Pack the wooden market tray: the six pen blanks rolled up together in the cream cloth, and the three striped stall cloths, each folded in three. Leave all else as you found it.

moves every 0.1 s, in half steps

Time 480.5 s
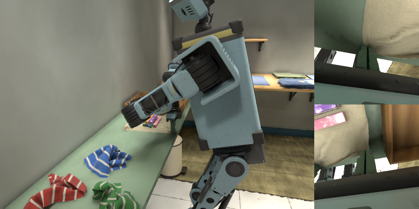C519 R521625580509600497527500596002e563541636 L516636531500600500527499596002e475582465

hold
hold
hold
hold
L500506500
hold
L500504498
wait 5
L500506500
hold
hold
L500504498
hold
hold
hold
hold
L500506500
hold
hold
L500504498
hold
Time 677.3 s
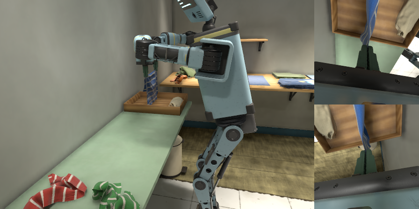C519 R494577678500600500404500528002e565520707 L477576621500600500596500472002e482525544

hold
hold
hold
hold
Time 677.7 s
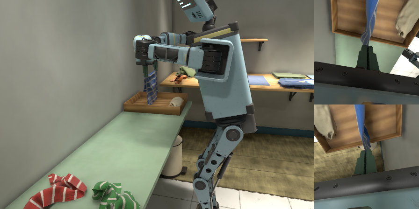C519 R494577678500600500404500528002e565520707 L477576621500600500596500472002e482525544

L500498500
hold
hold
hold
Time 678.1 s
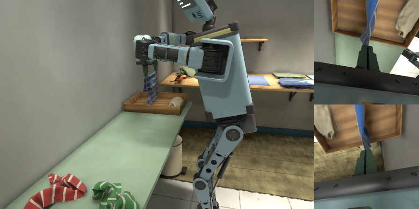C519 R494577678500600500404500528002e565520707 L477575621500600500596500472002e482525544

hold
hold
R502510498 L500510498
R503522495 L501522496
R511530494 L510532492500500498500
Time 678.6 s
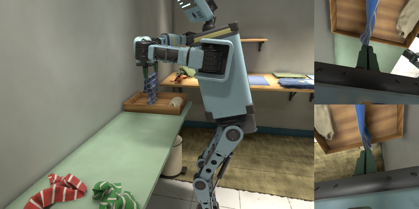C519 R495580677501600500404500528002e565521707 L478579620500600500596500472002e482526543

R519532492498500498500 L521532492499500496500
R527532490497500497500 L529532490
R533532491499500494500 L532532489497500497500
R535532491499500494500 L532530489499500494500
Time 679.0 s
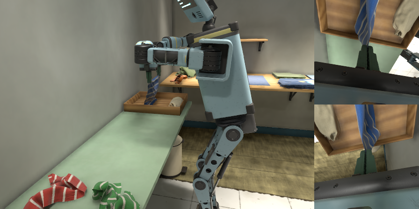C519 R501587675503600499404504528002e567524708 L484586618503600499596497472002e481530541

R535532491499500496500 L533530491499500494500
R533532491499500496500 L533532491499500496500
R533532491499500494500 L535534491499500496500e497512497
R531532491 L533534491499500494500
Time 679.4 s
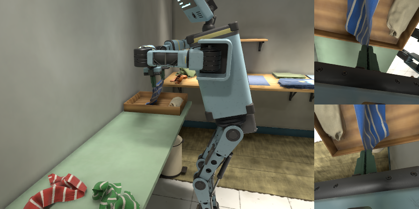C519 R508595673507600499404507528002e571527710 L491593616507600499596493472002e480534540

R531532491497500497500 L531530491499500494500
R533532491497500495500e513506503 L530532489
R532532489 L532534489497500497500
R531532491499500496500 L532532489497500495500
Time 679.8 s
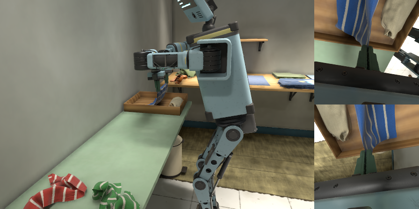C519 R515602671510599497404510528002e574530711 L498600614510599497596490473002e480538540

R531534491499500494500 L533532491499500494500
R531532491 L533532491499500496500
R531532491499500496500 L531532491499500496500
R525524493499500496500 L525524493499500496500
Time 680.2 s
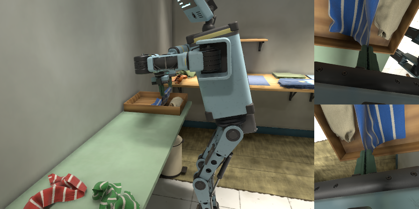C519 R522609669513599496405514528002e576533711 L505607612513599496595486473002e480543539

R517516494 L515516495
R508508498 L507508496
R502504500
L500500500
hold
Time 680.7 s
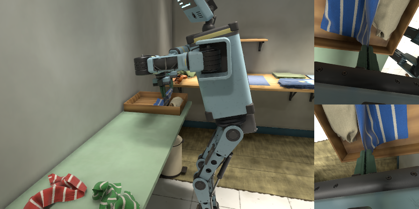C519 R524610668513599496405514528002e577534711 L507609611514599496595486473002e480545539

hold
R490488502 L491490504
R479476507500500502500 L479476507500500502500
R467464509501500504500 L467462509501500504500
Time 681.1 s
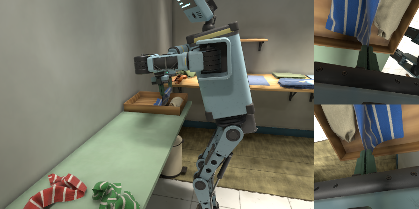C519 R521607669513599497405513528002e576533711 L504605612513599496595487473002e480543539

R462454512501500506500 L460456513501500506500
R458450513501500506500e485476495 L458452513501500506500e498464502
R458452513501500506500 L458452513501500506500e501464504
R458452513503500505500 L458452513503500505500e501468504
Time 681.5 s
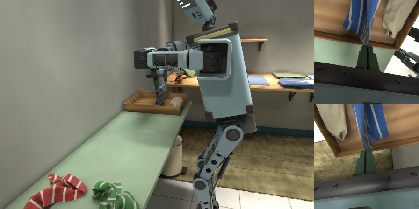C519 R511596672508600498404508528002e573528710 L494594615508600498596491473002e480536540

R458452513503500505500 L458452513503500505500
R457454511501500504500 L458452513501500506500
R457452511501500506500 L458452515501500506500
R456454513 L456456513501500506500
